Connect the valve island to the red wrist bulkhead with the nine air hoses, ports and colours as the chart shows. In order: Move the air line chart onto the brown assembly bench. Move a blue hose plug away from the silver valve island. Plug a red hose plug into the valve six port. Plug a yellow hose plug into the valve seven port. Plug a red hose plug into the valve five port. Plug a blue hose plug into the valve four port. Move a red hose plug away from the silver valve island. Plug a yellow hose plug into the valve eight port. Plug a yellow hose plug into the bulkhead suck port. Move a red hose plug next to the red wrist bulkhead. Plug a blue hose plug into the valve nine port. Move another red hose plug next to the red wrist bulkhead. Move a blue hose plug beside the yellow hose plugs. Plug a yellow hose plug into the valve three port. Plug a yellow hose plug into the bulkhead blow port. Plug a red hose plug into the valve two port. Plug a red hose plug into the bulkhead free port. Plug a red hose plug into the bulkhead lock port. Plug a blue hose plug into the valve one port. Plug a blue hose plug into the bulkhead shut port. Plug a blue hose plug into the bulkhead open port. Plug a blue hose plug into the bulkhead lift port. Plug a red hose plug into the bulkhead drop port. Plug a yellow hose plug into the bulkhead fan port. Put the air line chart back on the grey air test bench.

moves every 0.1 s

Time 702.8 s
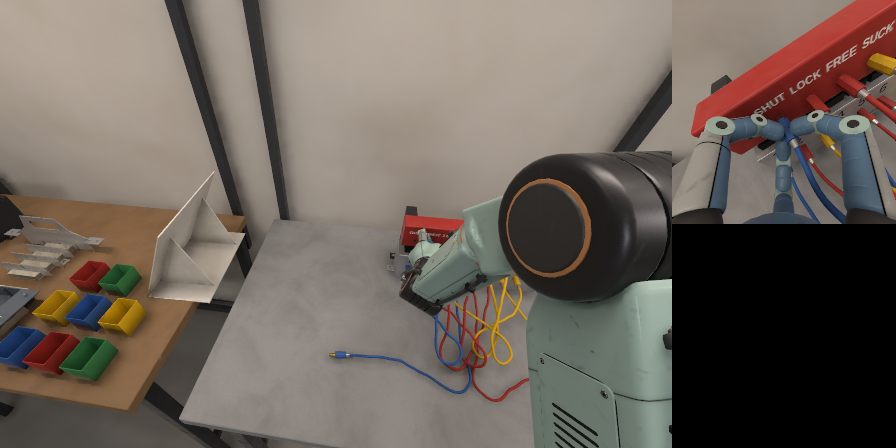C542 R563635378538538584541574448011t500491628i514508631m486507632e544535285

Rt500497500i503502500m497502500
Rt500494500i505503500m496503500
Rt500490503i507504501m494505501
R500500500t500490503i504502501
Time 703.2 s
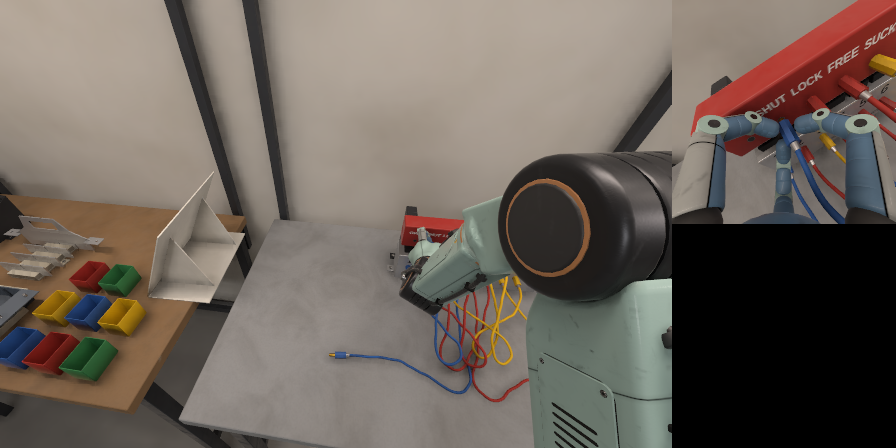C542 R563635379538538584541574448024t500483630i519511632m481510632e544535285

Rt500492503m498502501
hold
Rt500497502
Rt500497502
hold
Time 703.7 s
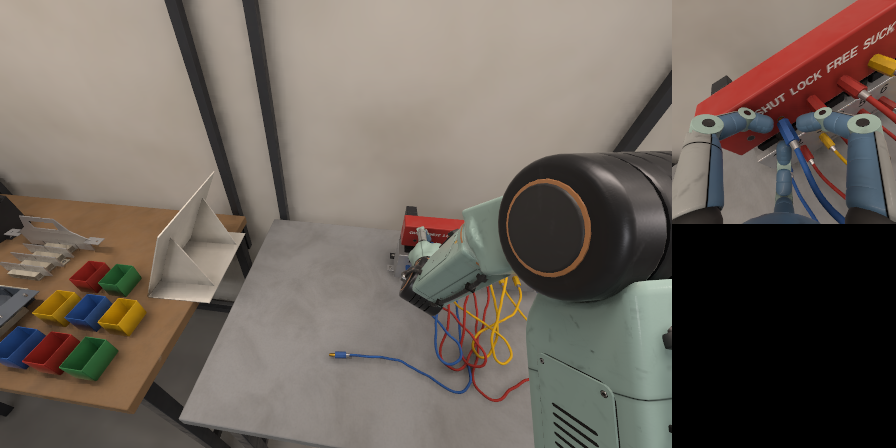C542 R563635379538538584541575448029t500478632i520512632m480512633e544535285

hold
R500500502t500497501
hold
hold
Rt500496502
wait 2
R500506491t500504501i496498501m505497500
R500510482
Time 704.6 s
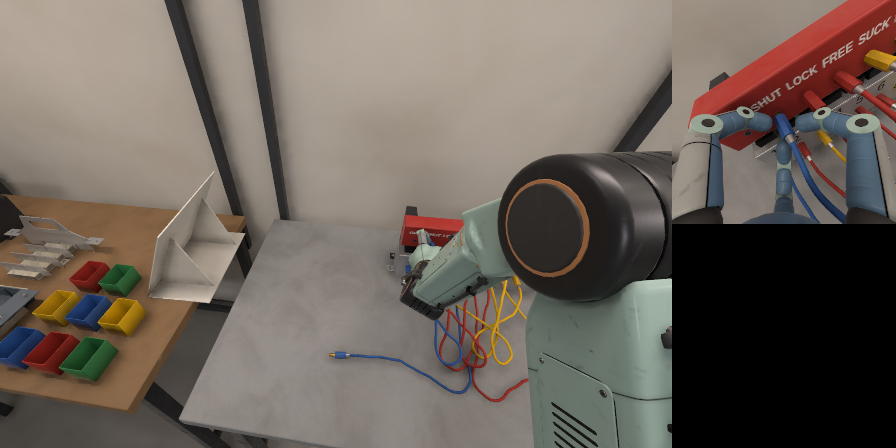C542 R562637376537538585542575448026t500478634i519510633m482510633e544535285

R500508486t500506499i496498500
Rt500502500i495498500m505497500
Rt500500499i495498500m505497500
Ri495498500m505497500
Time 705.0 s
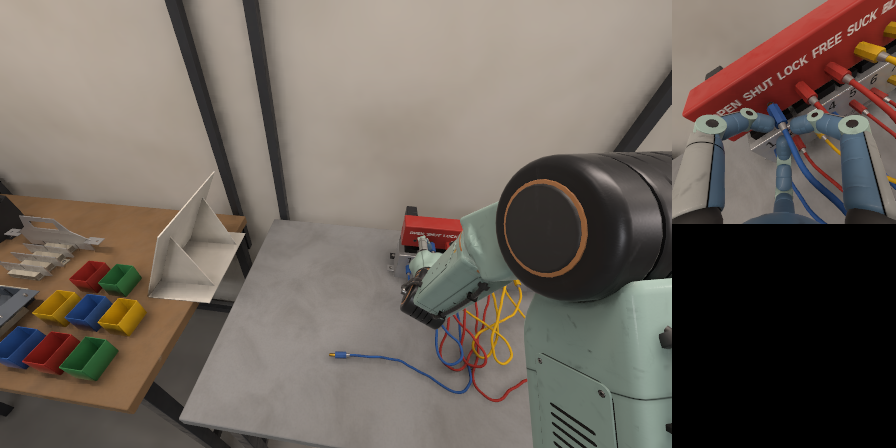C542 R562638373538538584542575448017t500480634i514507633m488507633e544535286

R501500501i495498500m505497500
R501498501i495497499m505497499
R501496502i495497500m505497500
R500495504i501500500m505497500
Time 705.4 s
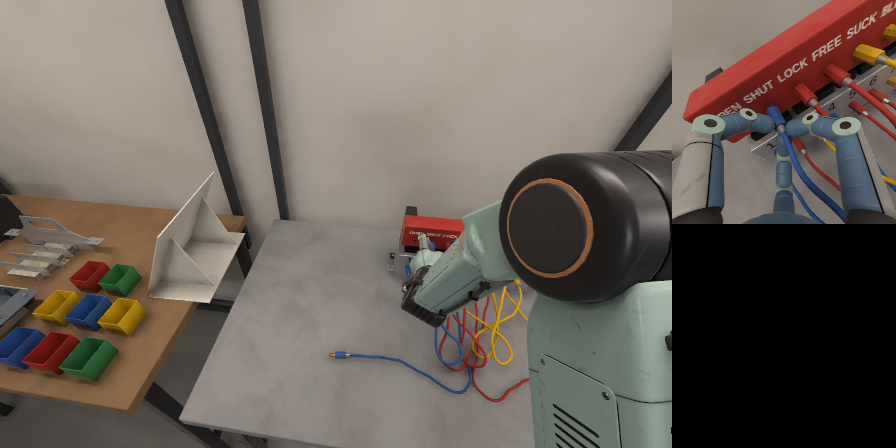C542 R563637374538539584541574447011t500480633i509506633m492505634e544534285

R500496507t500509495i491494493m509495492
R502499511t500516491i483489484m518490482
R503501511t500521486i475485474m523486473
R503502511
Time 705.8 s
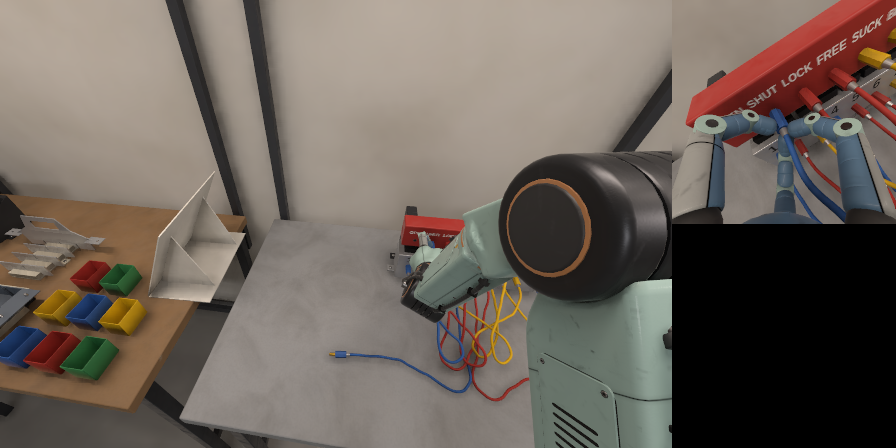C542 R563637376538538584541574448011t500483631i509508633m493507633e544535286

R502502510t500519488
R500500509
R499499509
R498497509
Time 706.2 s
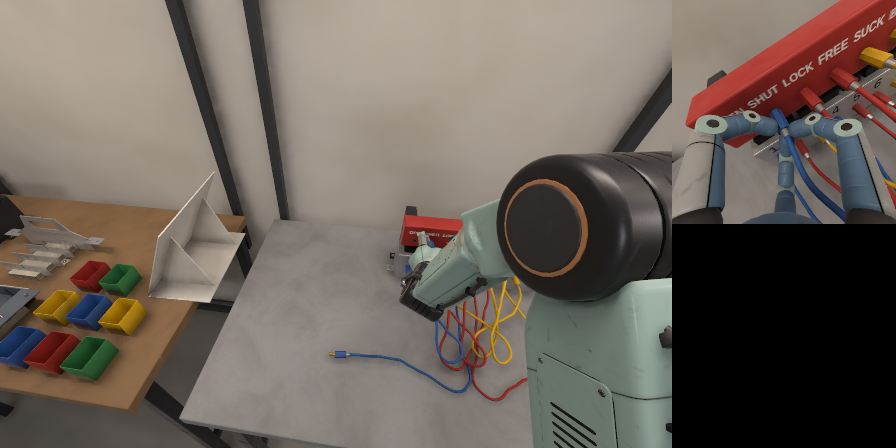C542 R562636377538538584541574448010t500484631i509509634m493508633e544535286

R499496509
R500496507
R502497506
R503497506
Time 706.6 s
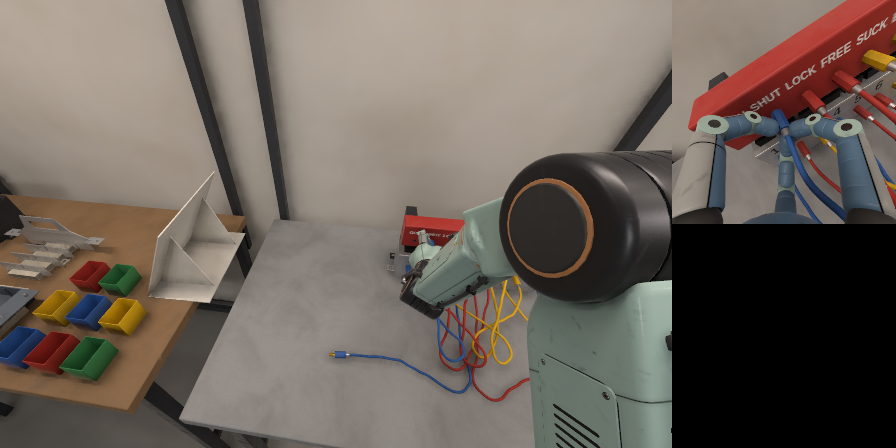C542 R563636377538539584541574447010t500485631i509510634m493508633e544534285

R504499506
R504501505
R503501506
R501500505i475481472m524482473
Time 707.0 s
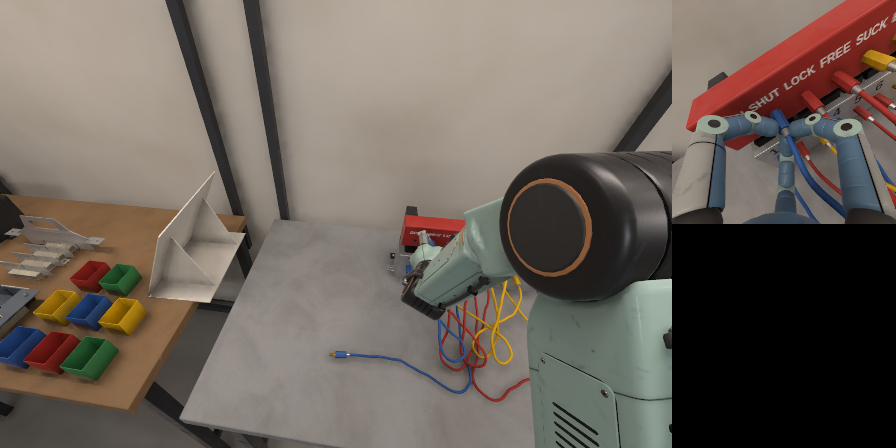C542 R563636377537539584542574447010t500485630i509510634m493508633e545535286

R500500502
R500500498
R500500496
R500500495t500517489i476482474m524483474
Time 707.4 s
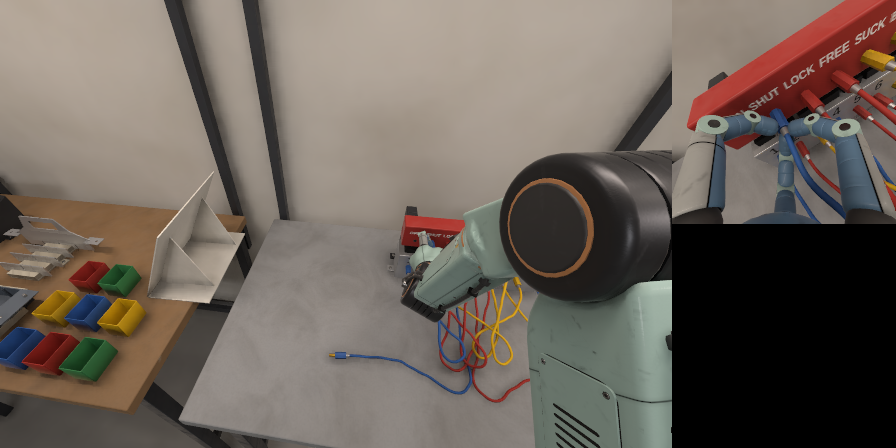C542 R563636376537538584542575448009t500484632i509508635m493507635e544534285

R500500495t500518488i475482472m524483473
Rt500520486i474482470m525482470
R500500496i474482469m526482469
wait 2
Rt500519487i476484473m523484473
Rt500509494i489491485m510492486
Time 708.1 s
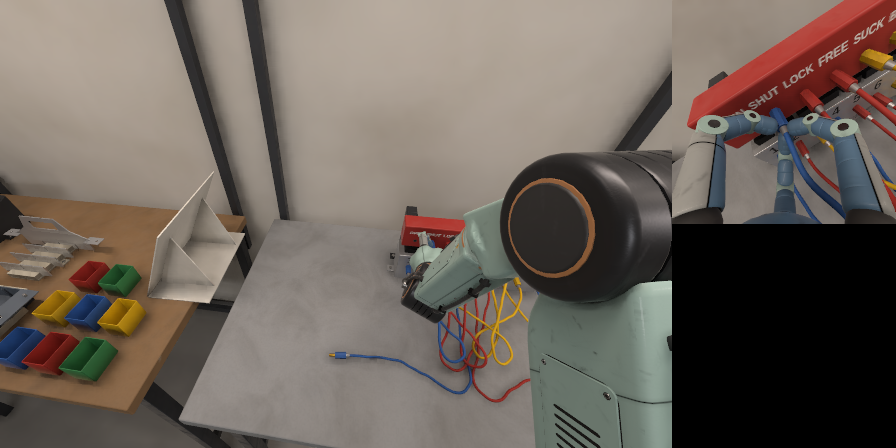C542 R563636375537538585542575448009t500483633i509508636m493506635e544534285

Rt500498499i505500494m493501495
Rt500493501i511504497m487505497
Rt500493501i512505498m486507499
Rt500495500i509504501m490506501
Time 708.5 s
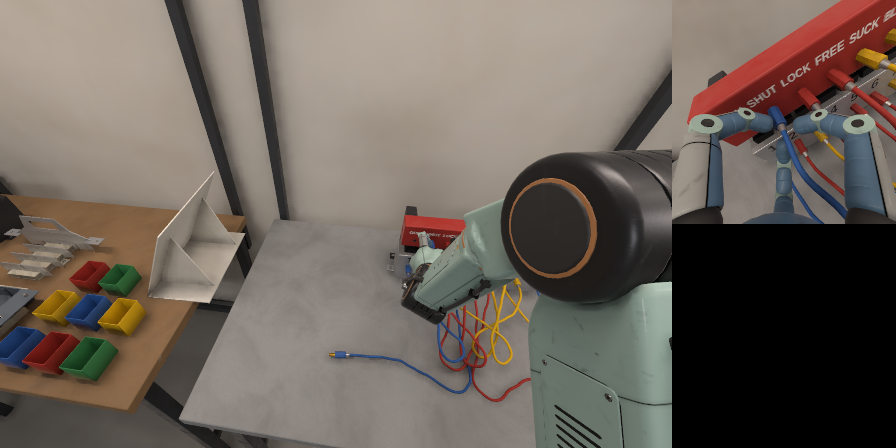C542 R563636375538538584541575448024t500478633i517510632m483510632e544534285

Ri504502501m496502501
Ri501500501
Rt500501500m501500500
Ri499500500
Rm501500500
hold
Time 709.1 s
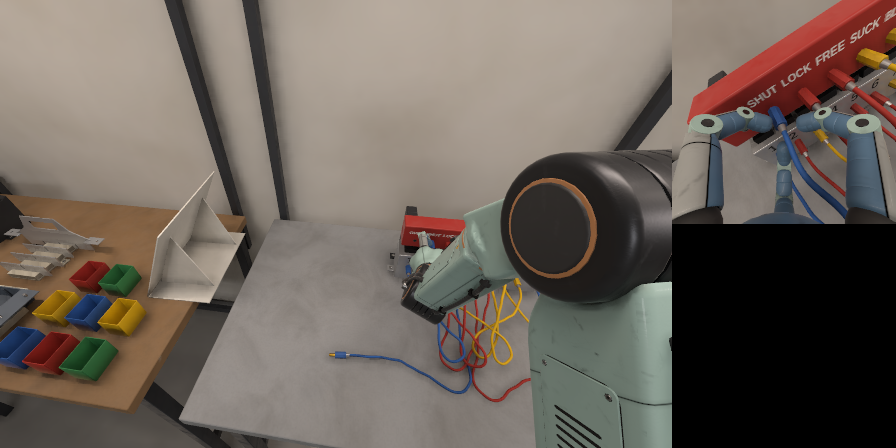C542 R563636375538538584541574448030t500477632i520512633m480512632e544534285

R499500496
R499500490
R497499482
R494498475
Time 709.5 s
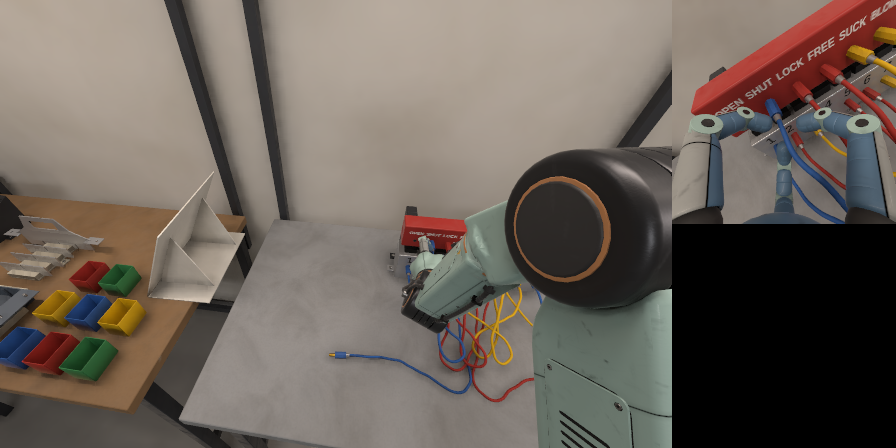C542 R561636369537538584541575448030t500477632i520512633m480512632e543533283

R490495470
R487489468
R484484472
R482481479
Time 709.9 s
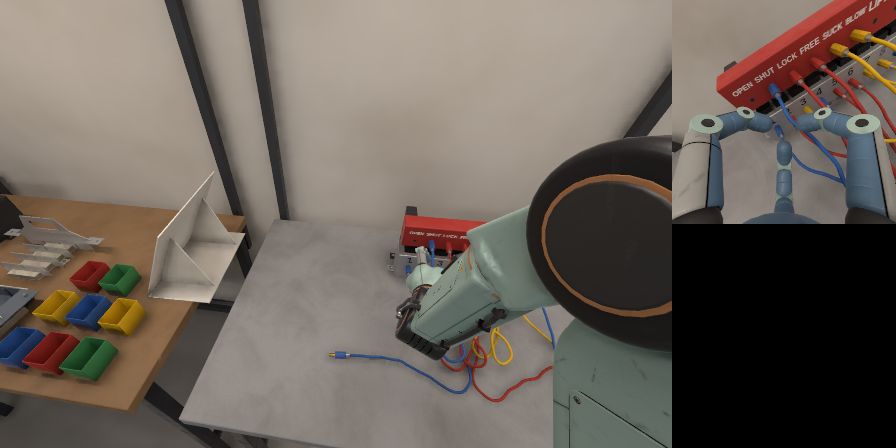C542 R555630356537538584541575448030t500477632i520512633m480512632e541527275

R486484488
R493492495
hold
hold
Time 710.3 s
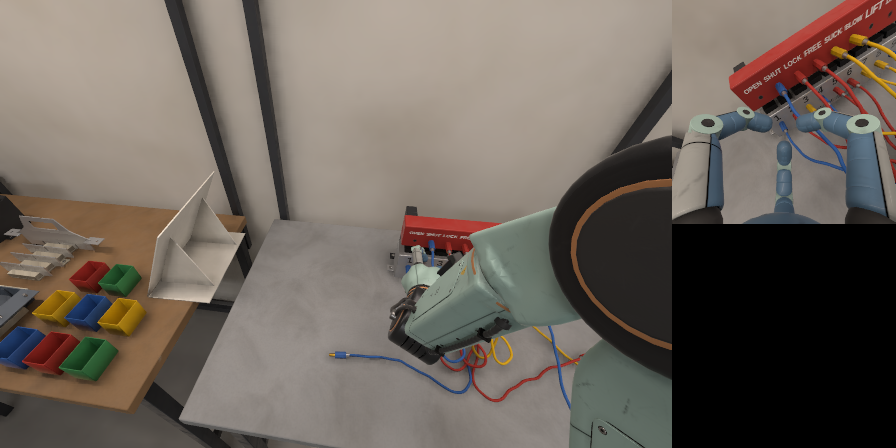C542 R552627354538538584541574448030t500477632i520512633m480512632e540523269

hold
hold
R492499498501504505500t500501500i498498499m502498499
R484497497502508510500t500503498i495497497m505497497
R478496496504512515500t500501499i498499499m502499499
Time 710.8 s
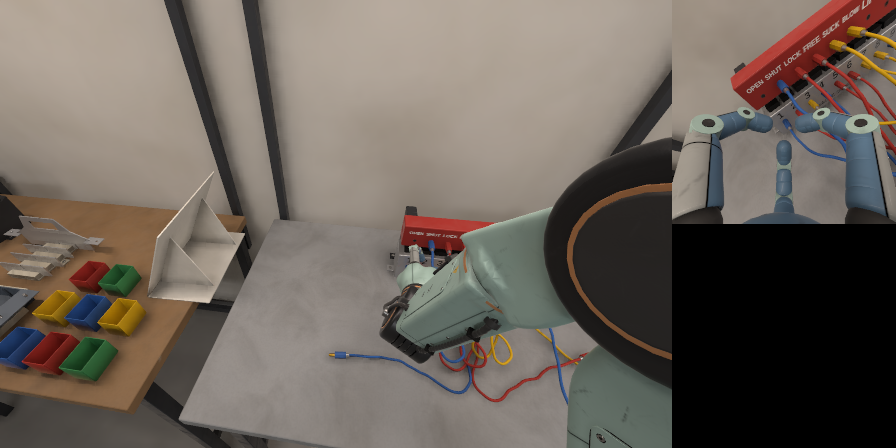C542 R549627353540540583533578447026t500478632i518510632m482510632e538523268

R476496495505516519500t500500501i501501501m499501501
R477497495505518521500
R480498495504518521500t500499501i502501501
R482499494504518521500
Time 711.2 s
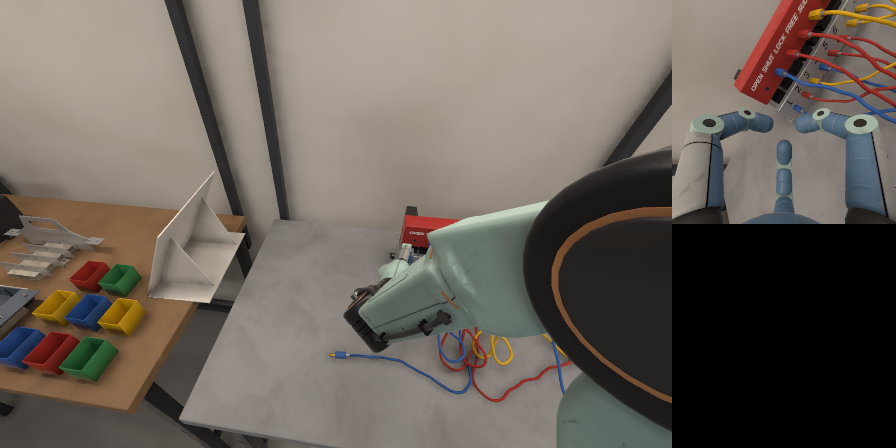C542 R540626351547547575494586450028t500478633i519511633m481511632e533522265

R484500494504519520500
R486501494503519520500
R487502494502519520500
R488502494502520519500
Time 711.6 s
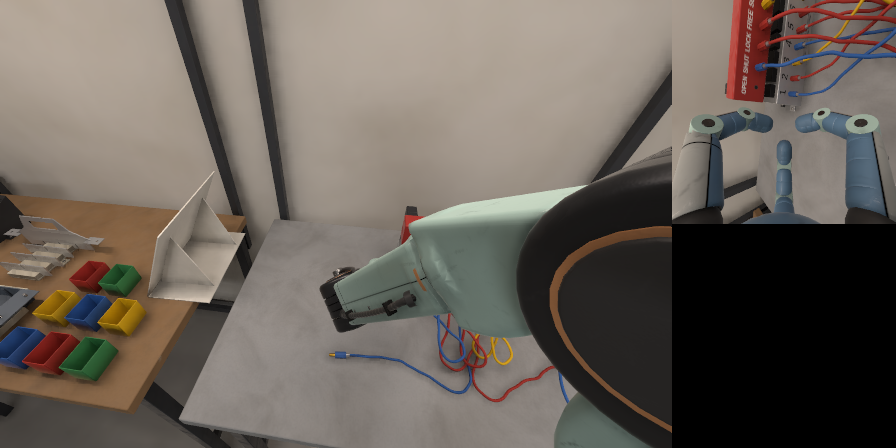C542 R534626348551556565459582461028t500478633i519511633m481511632e531522263

R489502494502520518500
R490503494502520519500
R491503494502521519500
R492503494502521518500
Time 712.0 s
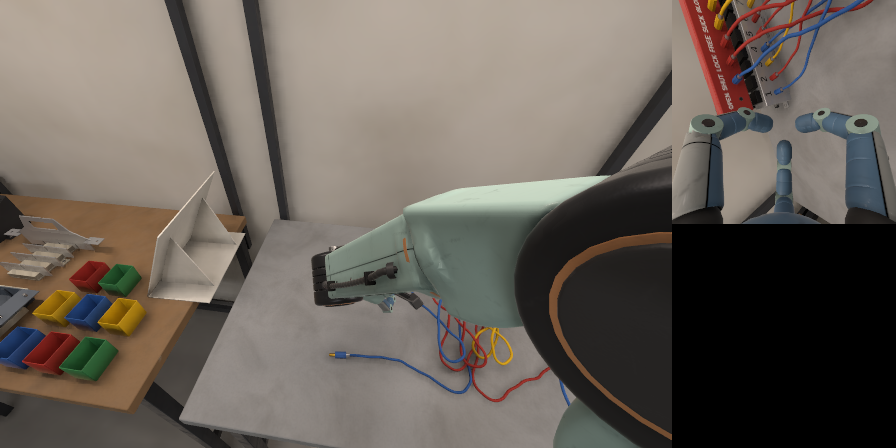C542 R529628345551570550425564485028t500478633i519511633m481511632e531522263

R492503494501521518500
R492503494501522517500
R493503494500522517500
R494504494500522517500
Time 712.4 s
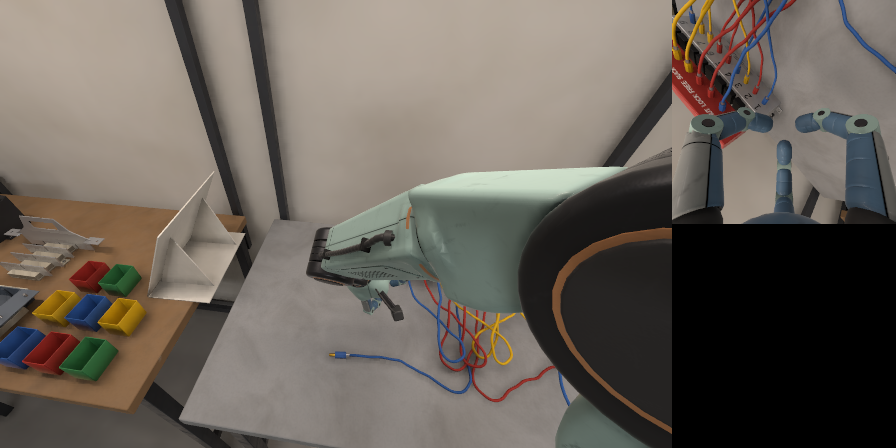C542 R525630341545582536411542514028t500478633i519511633m481511632e531522263

R494504494500523517500
R494504494499523516500
R494504495499522516500
R495505495499523516500
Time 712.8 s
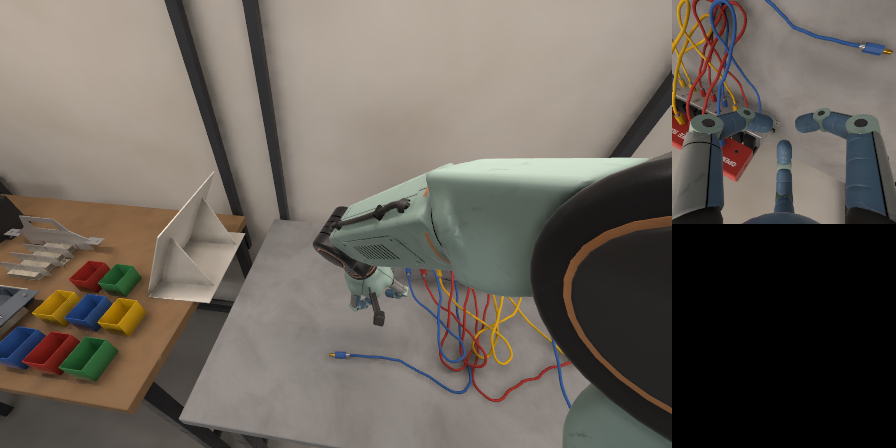C542 R522632338533592522413520546028t500478633i519511633m481511632e533522264

R495505494498524515500
R495506494497524514500
R496506494497524514500
R496506495497523514500
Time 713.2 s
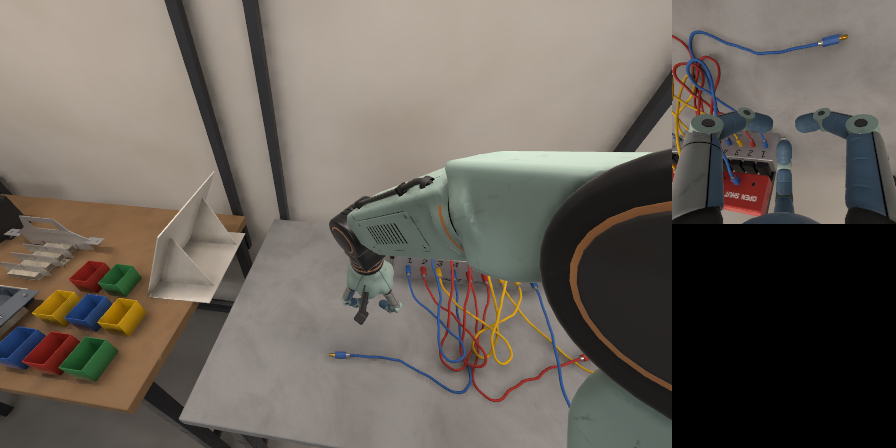C542 R519635335518598510434505575028t500478633i519511633m481511632e536522265

R496506495496524513500
R497507494495524513500
R497508494495524512500
R497508494495525512500
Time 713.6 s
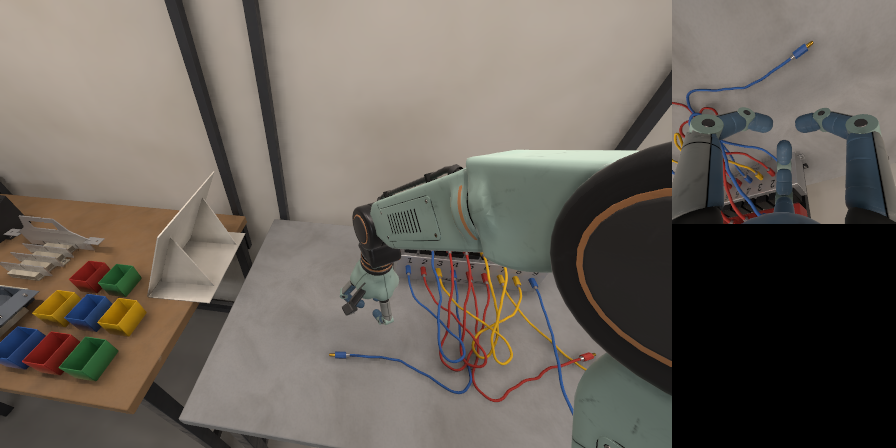C542 R517637333502600501461500592028t500478633i519511633m481511632e538523267

R497508494494525512500
R498508494494525511500
R498508495493524510500
R498508494492524510500
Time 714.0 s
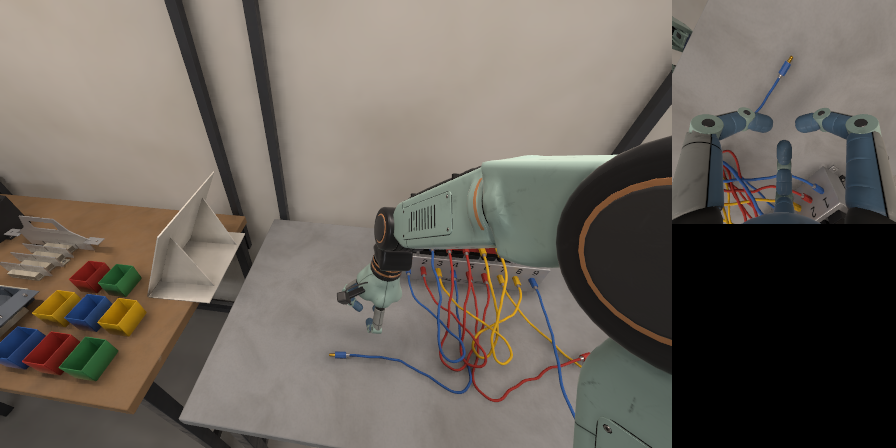C542 R515641330483598494502506600028t500478633i519511633m481511632e541523269

R498509494492525510500
R498510494492525509500
R498511494491525509500
R499510494491525509500
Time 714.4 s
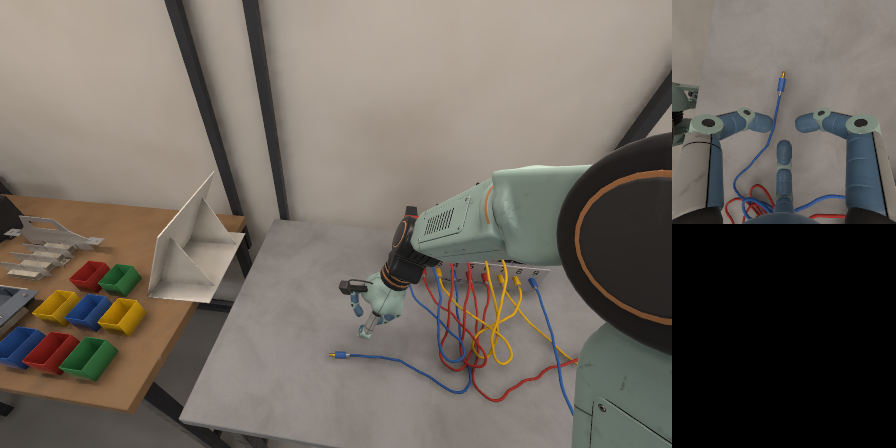C542 R513645327466594492538521590028t500478633i519511633m481511632e544525272

R499510494491525508500
R498511494490524508500
R497512494489524508500
R497512494489524507500
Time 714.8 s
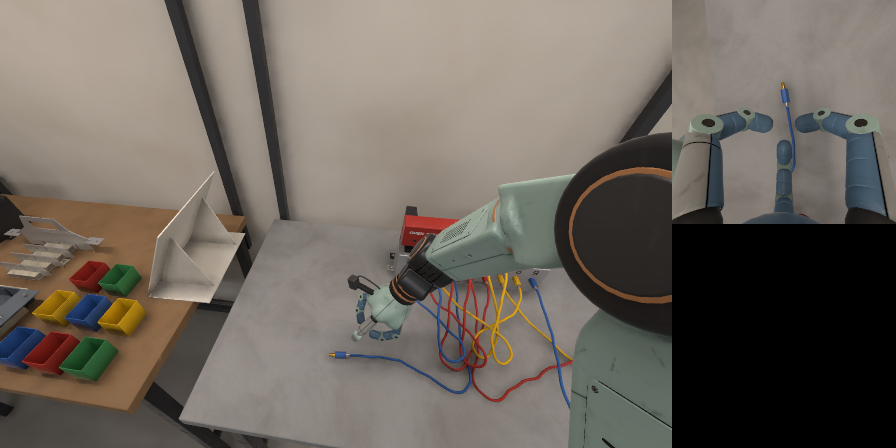C542 R511650325452588494564540565028t500478633i519511633m481511632e546527275

R497513494489524506500
R497514494488524506500
R496515495488524506500
R495516496488523506500
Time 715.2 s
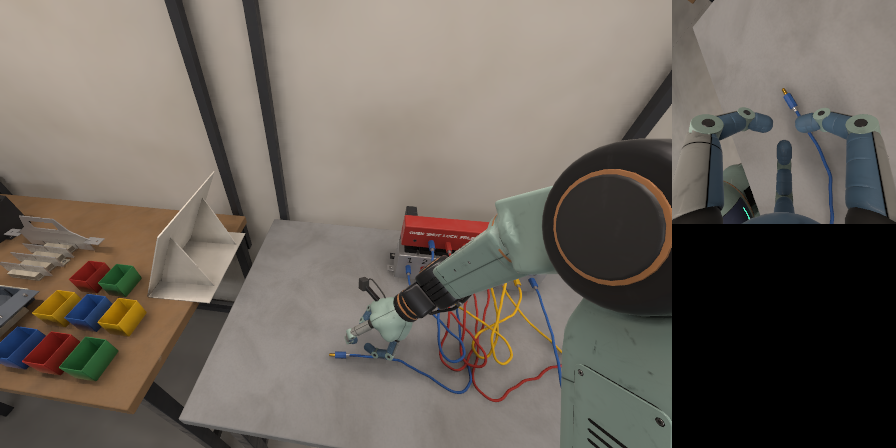C542 R509656322442582498578556529028t500478633i519511633m481511632e548530280

R494516498488522505500
R495515499490518504500
R496512499493513503500
R498507500496507501500
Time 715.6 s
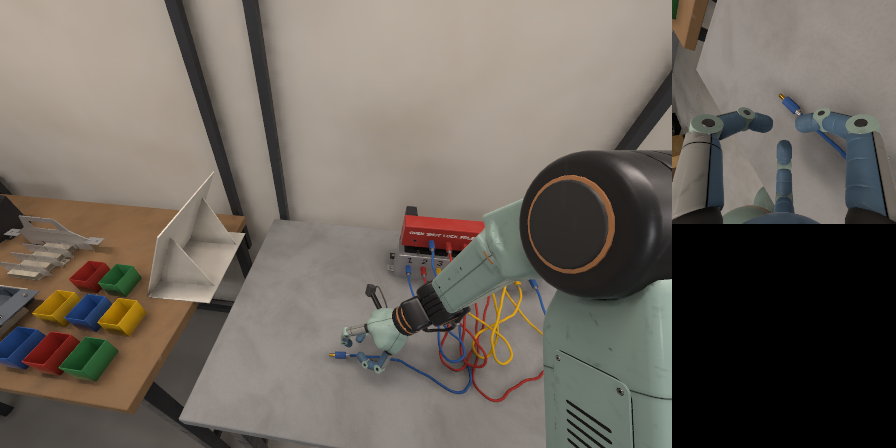C542 R507662322437578503578563498028t500478633i519511633m481511632e548534285

hold
hold
hold
R493505501
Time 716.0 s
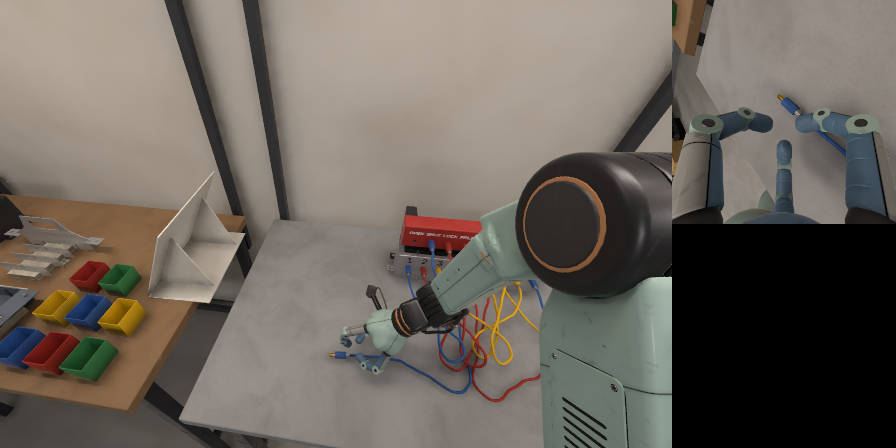C542 R507663322437578503578563496028t500478633i519511633m481511632e548535286

R487511502
R484515503
R485518502
R488520501
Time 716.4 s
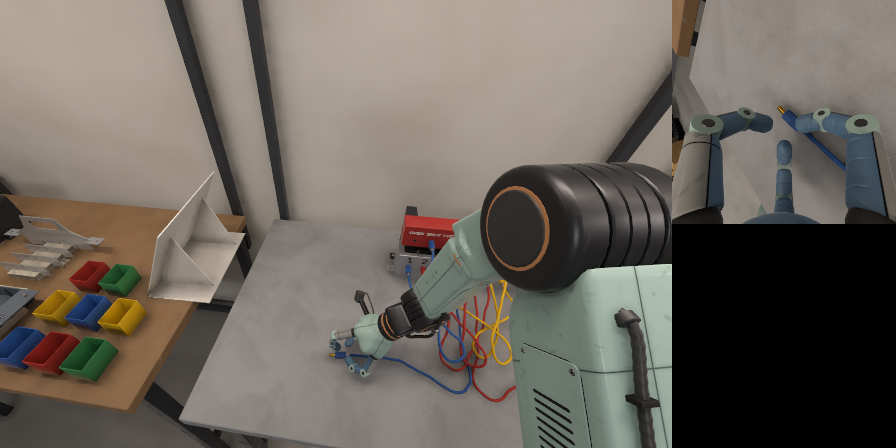C542 R501669323437578502578563496028t500478633i519511633m481511632e544540291

R493521501
R496516501500501500500
R498510500
hold
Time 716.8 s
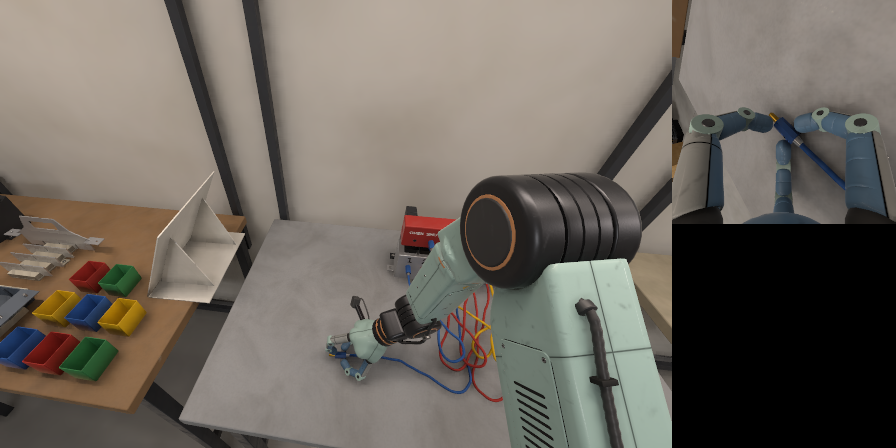C542 R498676324437578503578563496027t500478633i519510632m481510632e542545295

hold
R499503500
hold
Ri500503501
Ri499503501m499503502
Rt500505500i496500501m503500501
R499505500500500501500m504499501
R499506500t500505500i495499500
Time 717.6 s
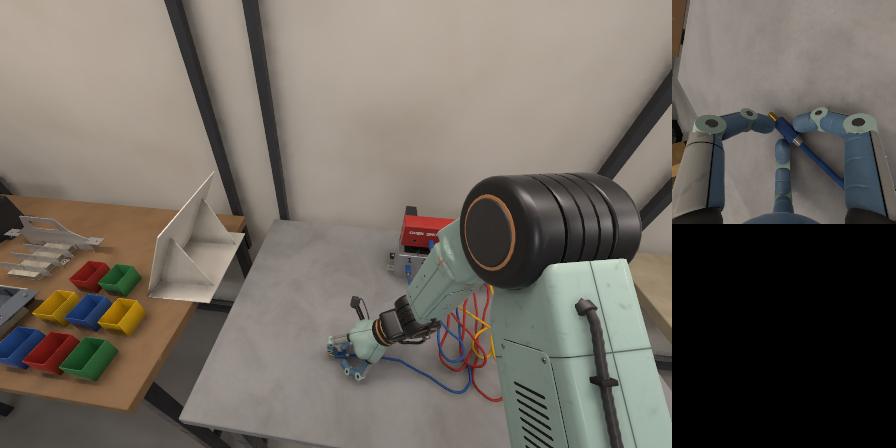C542 R499676324438578503578562496022t500481633i518508632m483508632e542545295

Rt500501500i498501500m502501500
Rt500502498i495500498m505500498
hold
Rt500503498i495500498
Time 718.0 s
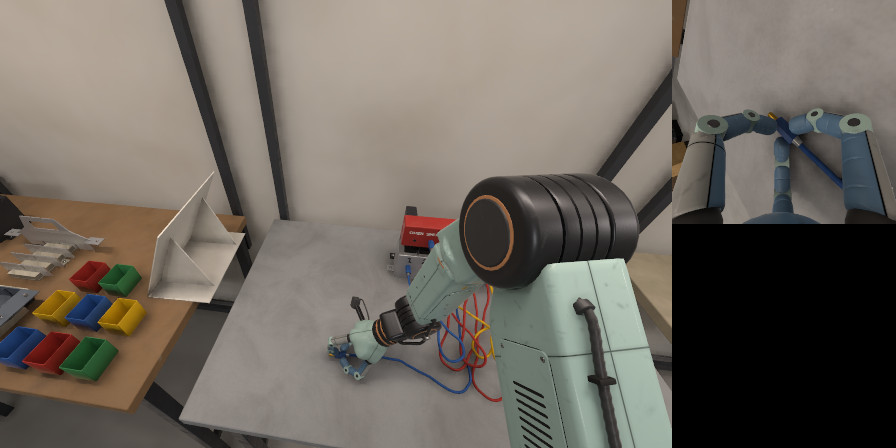C542 R499676324438578503578563496016t500483631i515506631m486505631e542545296

R499501500i497501499
R499498500
R499494500t500502500i496500499m504500499
R500490500t500502500i495499498m505499498
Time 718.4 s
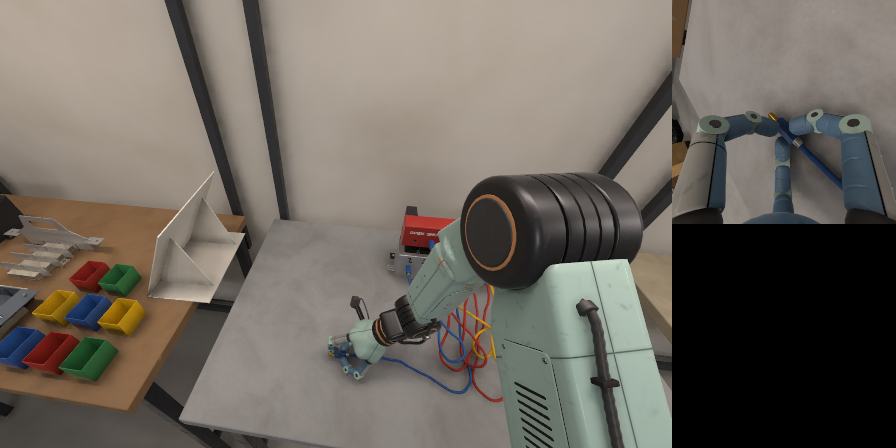C542 R498675323437578503578563496015t500485630i515507631m486506631e542544294

R501486500t500503499i493498497m506498497
R500485500t500503499i493497496m507498496
R500491500t500503499i492497496m508497496
Ri491497495m509497495
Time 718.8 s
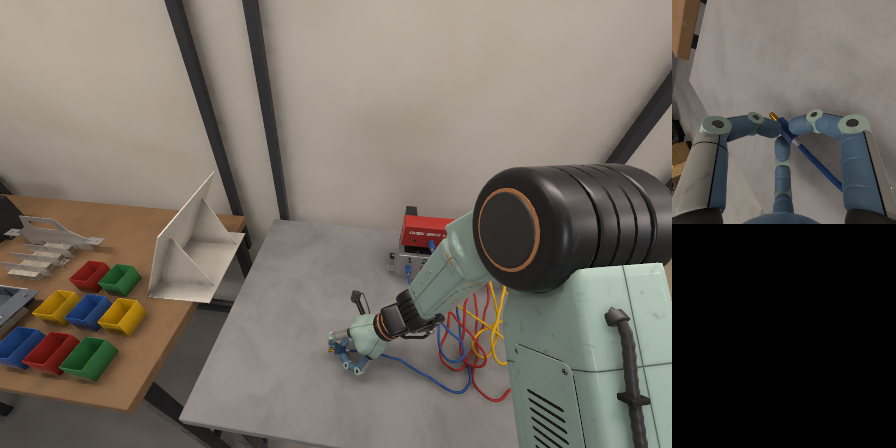C542 R498670324437578503578563496013t500487630i514506631m486506632e543540291

R500500500t500503499i490496494m510497494
Rt500502499i491497494m509498494
R500498500t500501500m509497494
R501488502500503500500t500502499i489496492m511496492
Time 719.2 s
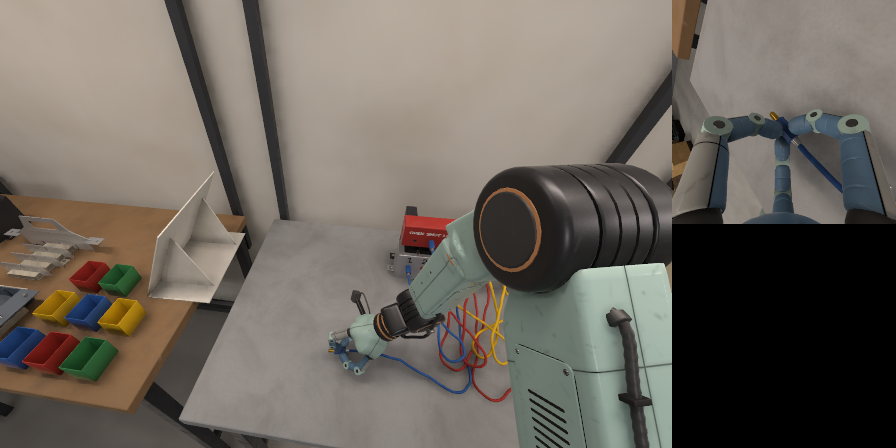C542 R498669324437578503578563496012t500489629i514506632m486506632e543540291

R502475505500506500500i488496492m512496492
R503461508501509500500
R504450512502513500500
R507449517505515498500
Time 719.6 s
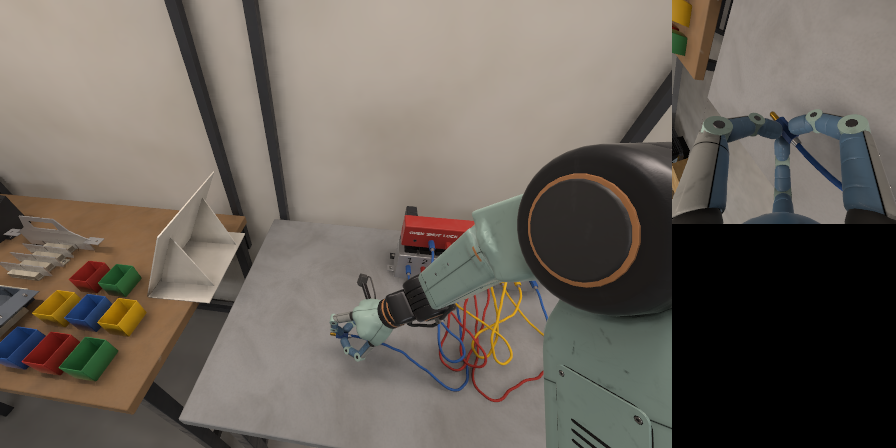C542 R500653327438578513576563486012t500489629i514506632m486506632e544529278

R511452522508517496500
R515455525510520494500t500501500m513497491
R518459526510523492500
R520469522506526494500
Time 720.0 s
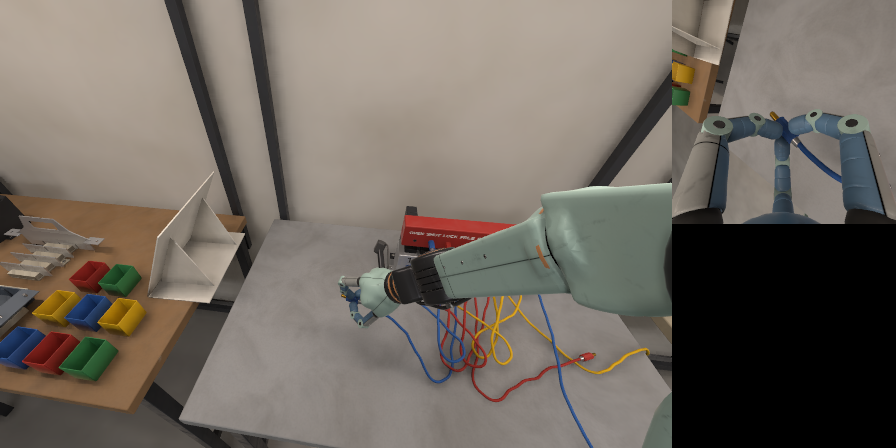C542 R507634339453579540575559471012t500489629i514506632m486506632e545518258

R520481519503527497500t500501501i487497492
R521489520503524496500
R523492523505521493500
R527489526508518487500t500500501
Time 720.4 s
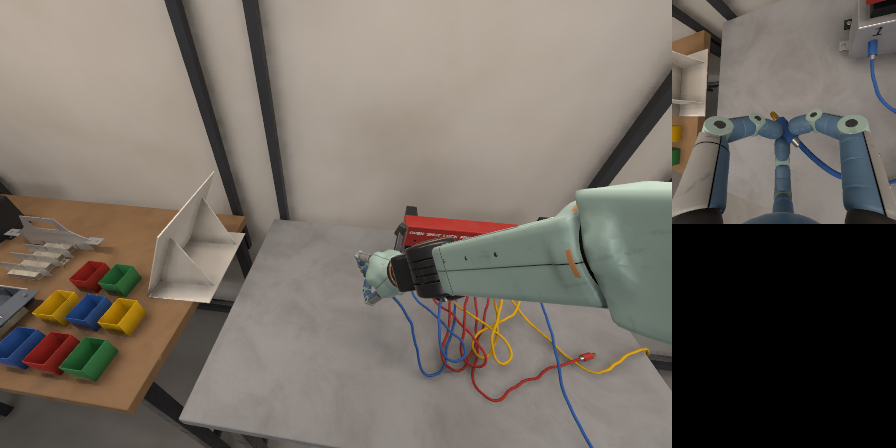C542 R517627348476578558564557449011t500489629i514506632m486506632e545516253

R529485526510516483500m512498492
R527481522511518486500i488497492
R523480517510521493500t500499501m512499492
R522480513510523498500
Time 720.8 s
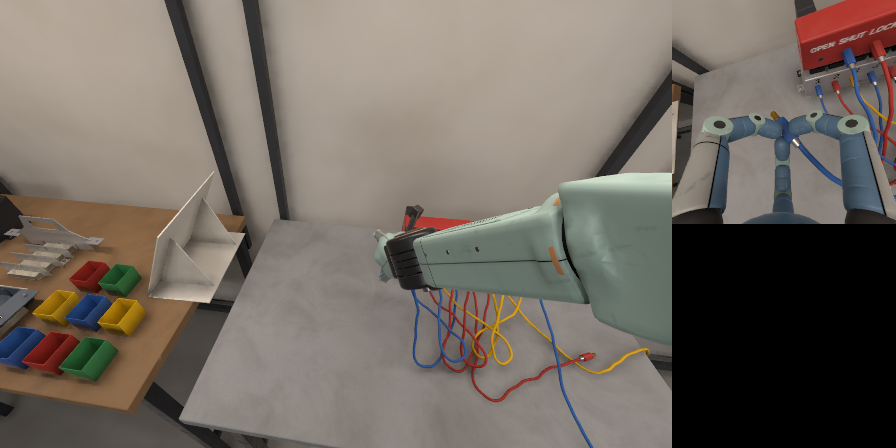C542 R529620357505572569561553441012t500489630i514507632m486506632e544516253

R523483511510524501500
R526490515510524498500m513499492
R529502519507524494500
R524521519503521494500i488497491m513498491
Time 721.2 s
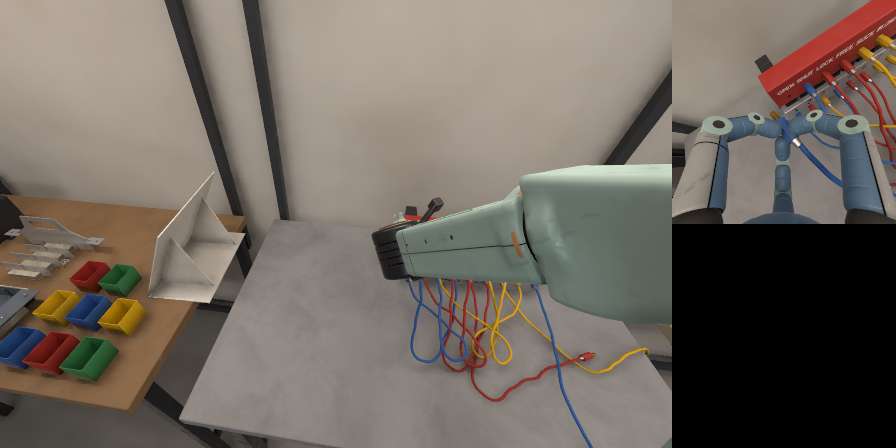C542 R543614365536560571535562430012t500488630i514507632m486506632e541519259

R516537516501515496500t500501501
R513542514500509497500
R512538513i487496491
R511529510500500499500i488497492m513499491
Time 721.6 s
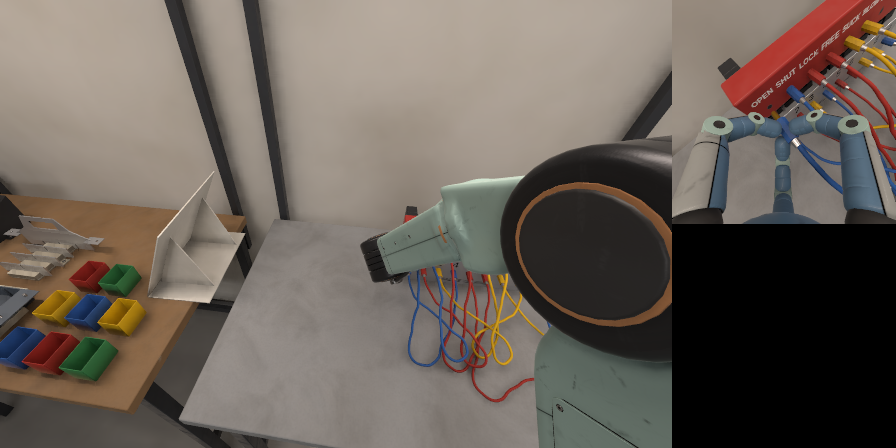C542 R550630371549559565527561425012t500488631i514507632m486506632e537528276

R508519507501498499500
R504509504i489497492m512499492
R501503501t500500501i489497493
Rt500499501
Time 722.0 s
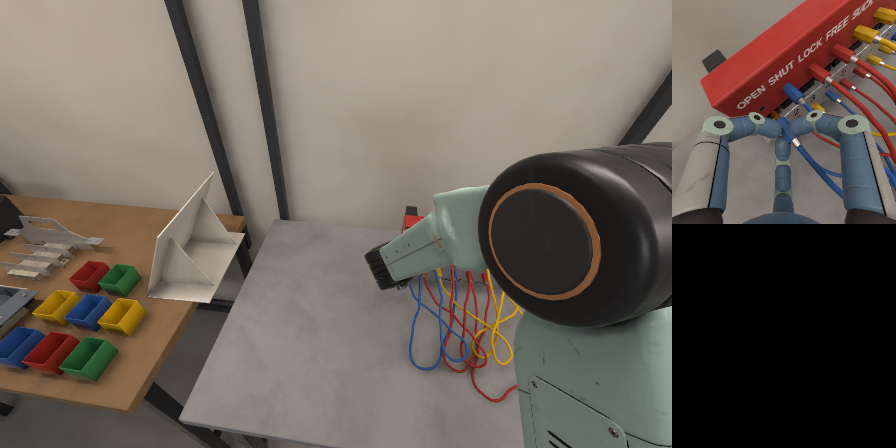C542 R552635373548558566529561426012t500488631i514507632m486506632e537531280

hold
Ri490498494m511500493
hold
hold
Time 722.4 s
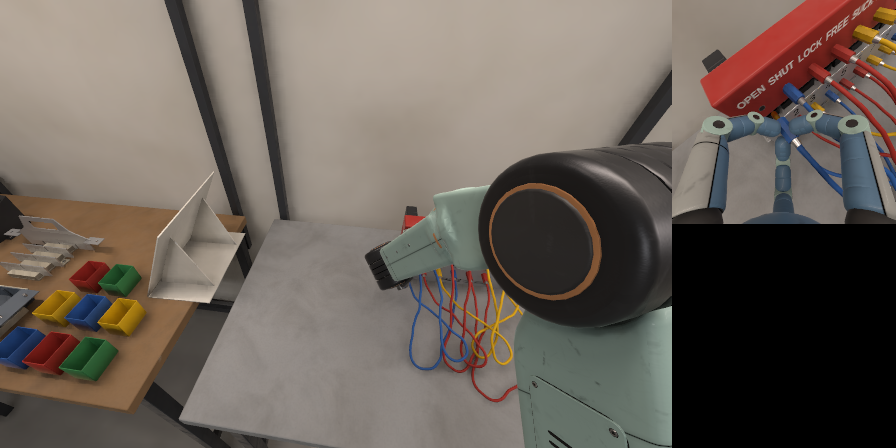C542 R552635373548558566529561426013t500487631i514507632m486507632e537531280

Ri489497493m512499492
hold
hold
hold
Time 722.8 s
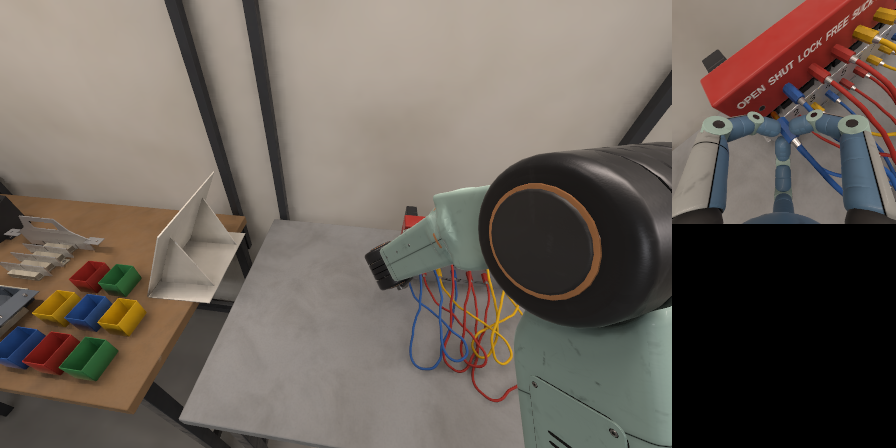C542 R552635373548558566529561426013t500487631i514507632m486507632e537531280

hold
Rt500501499
hold
R498499503
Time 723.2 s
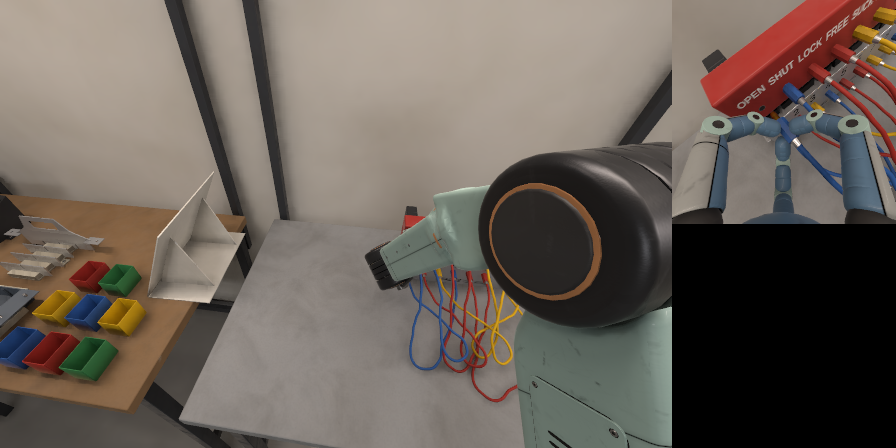C542 R552635373548558566529561426013t500487631i514507632m486507632e537531280

R497499506i488497492m513499491
R497499507t500501500i487497492m514498491
R497499507
R498501506
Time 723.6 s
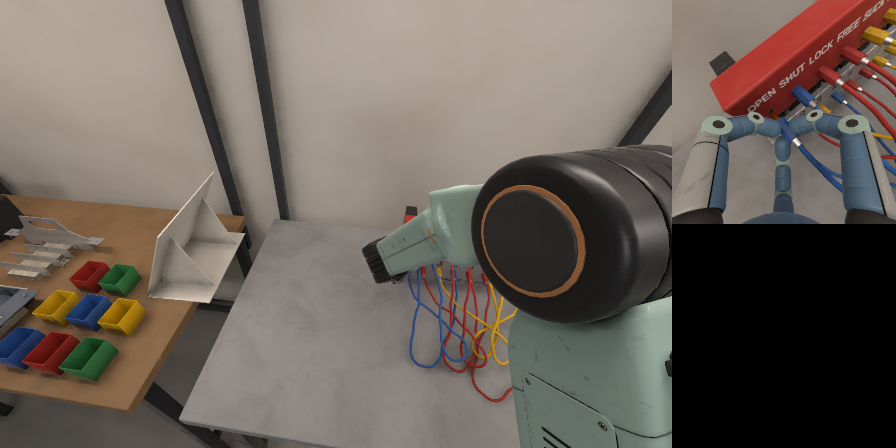C542 R551635376548558566529561426013t500488631i514507632m486507632e536532281

R499504505
R500504504
R501504503m513499492
R501503502i488497492
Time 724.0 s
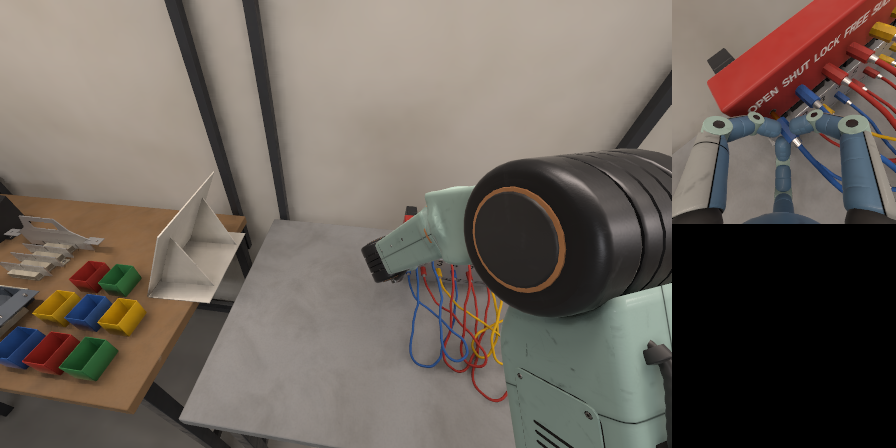C542 R551637378548558566529561426013t500488631i514507632m486507632e536534283

R500502502
R500501503
R500500503m514499491
Ri487496491m514498490
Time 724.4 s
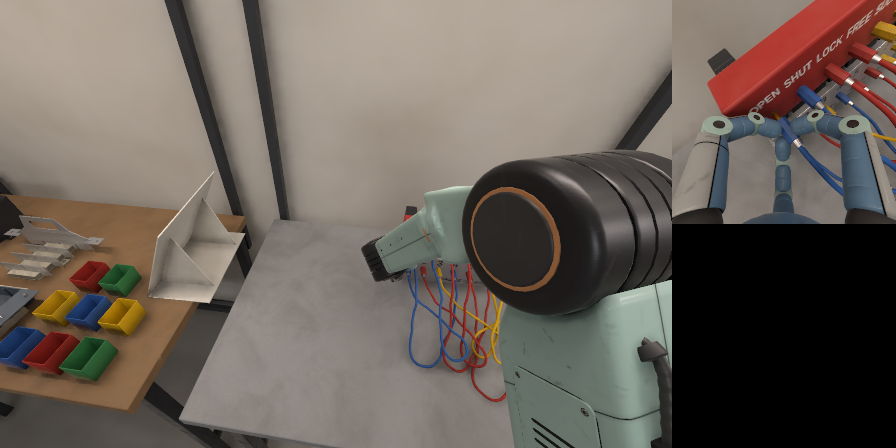C542 R551637378548557566529561426013t500488630i514508632m486507632e536534284

Ri487495491m515498490
R500501501
Rm514499490
hold
Rm515499490
Rt500503499i484493488m517497488
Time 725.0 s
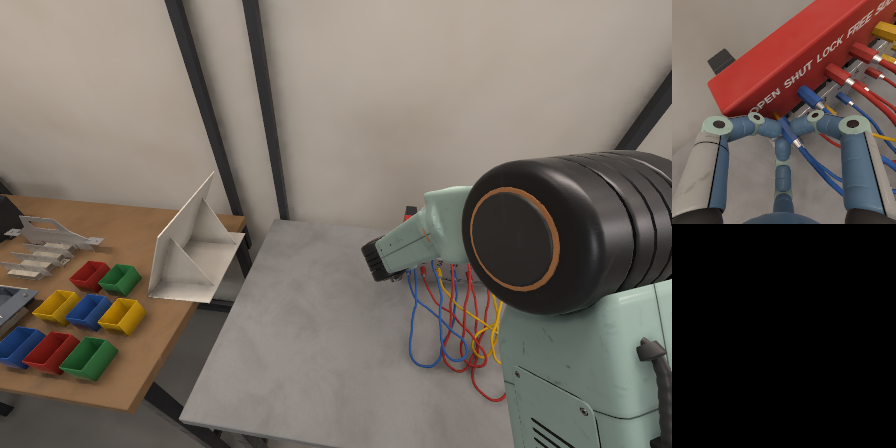C542 R551637379548557566529561426013t500488630i514508632m486507632e536534284

R500500502t500507497i479491483m522494483
R501500503500499500500t500507496i479490482m522494481
R501500503505496499500
R501499502510494499500t500505498i480490483m522495482
